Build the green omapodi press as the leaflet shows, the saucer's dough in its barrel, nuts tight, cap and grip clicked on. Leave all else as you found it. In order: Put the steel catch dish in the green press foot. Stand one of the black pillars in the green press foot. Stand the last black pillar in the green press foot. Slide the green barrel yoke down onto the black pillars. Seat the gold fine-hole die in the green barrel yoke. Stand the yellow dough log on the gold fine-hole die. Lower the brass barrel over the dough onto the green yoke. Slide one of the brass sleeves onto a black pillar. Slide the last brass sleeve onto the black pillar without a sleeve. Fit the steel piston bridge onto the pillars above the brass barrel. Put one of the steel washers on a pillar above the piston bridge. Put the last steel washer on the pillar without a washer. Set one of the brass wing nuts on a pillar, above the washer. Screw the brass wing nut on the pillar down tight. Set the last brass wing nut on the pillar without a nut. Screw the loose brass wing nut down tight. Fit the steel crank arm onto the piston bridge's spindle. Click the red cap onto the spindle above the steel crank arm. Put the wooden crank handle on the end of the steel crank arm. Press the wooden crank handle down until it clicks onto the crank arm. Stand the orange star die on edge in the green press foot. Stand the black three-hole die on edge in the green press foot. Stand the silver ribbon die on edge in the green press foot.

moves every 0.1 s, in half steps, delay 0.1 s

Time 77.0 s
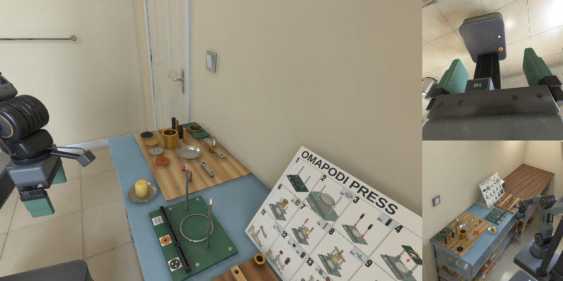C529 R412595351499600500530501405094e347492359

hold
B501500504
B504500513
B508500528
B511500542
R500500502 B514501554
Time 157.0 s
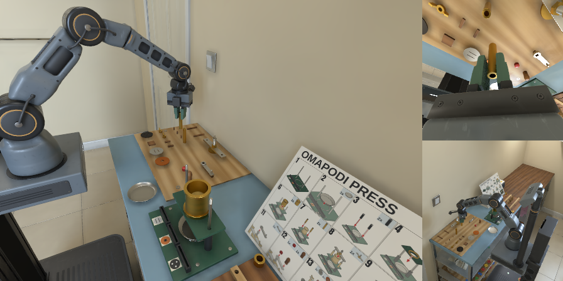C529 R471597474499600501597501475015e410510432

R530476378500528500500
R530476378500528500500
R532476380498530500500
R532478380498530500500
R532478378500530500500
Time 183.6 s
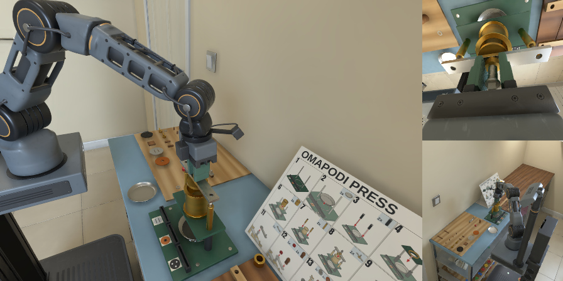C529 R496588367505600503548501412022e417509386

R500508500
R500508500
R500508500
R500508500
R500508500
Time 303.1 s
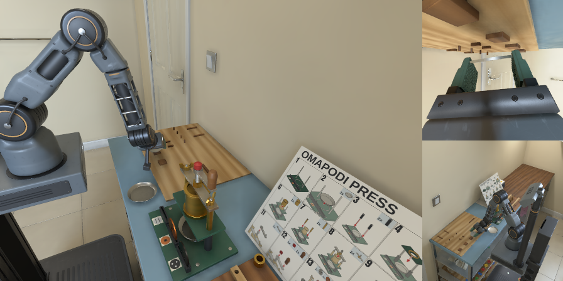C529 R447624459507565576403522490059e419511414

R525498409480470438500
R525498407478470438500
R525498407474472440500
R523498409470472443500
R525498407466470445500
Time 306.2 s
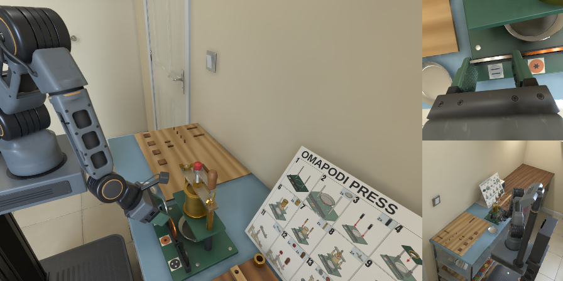C529 R470629374557576531548501412059e415512372

hold
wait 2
R500500500500500500510
R500500500500500500505
hold
hold
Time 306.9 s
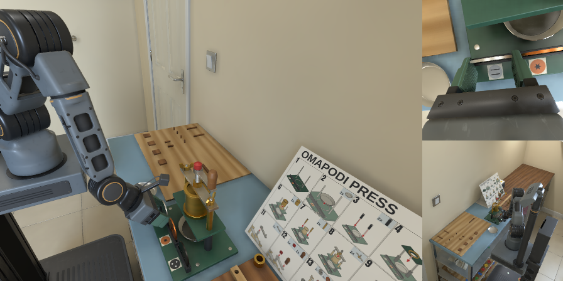C529 R470631374557576531548501412059e416513372

hold
hold
R496494498
R481474492
R467452491500500500506
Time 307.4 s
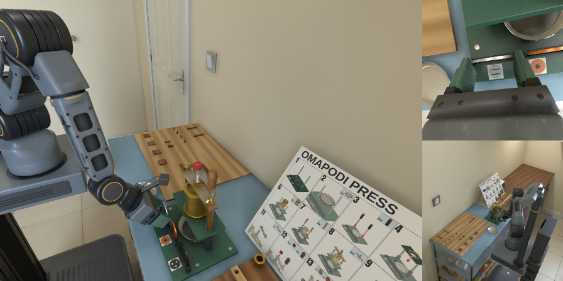C529 R470630374557576531548501412064e416513372

R459434508
R459430528
R465440536
R477460532
R492480519
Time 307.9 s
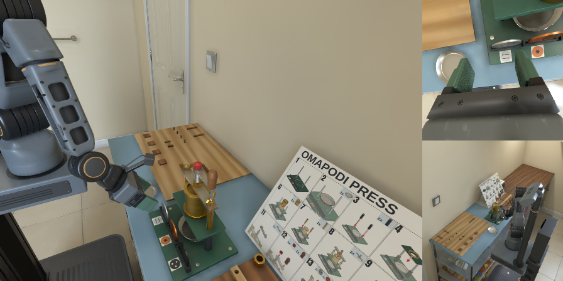C529 R460615377557576531548500412070e401500379

R499494506
hold
hold
R500500500500500498500
hold
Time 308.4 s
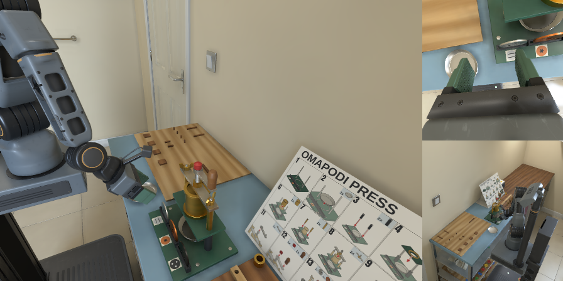C529 R459613379557576531548501412070e399498381

hold
hold
hold
hold
hold
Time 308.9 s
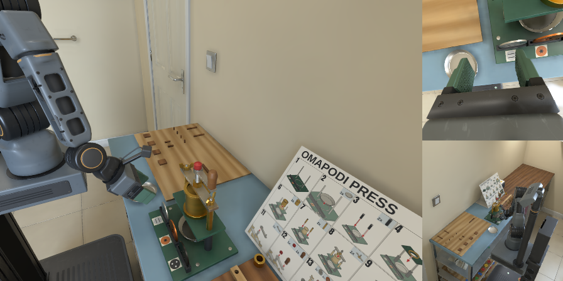C529 R459613379557576531548500412070e399498381

hold
hold
hold
hold
hold
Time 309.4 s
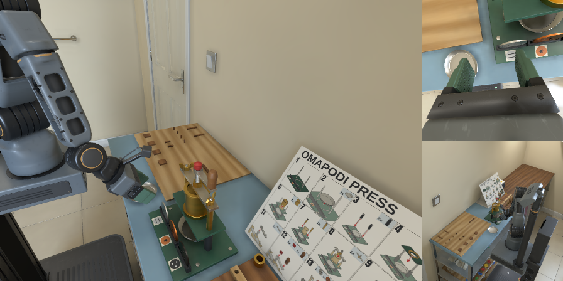C529 R459613379557576531548500412070e399498381

done
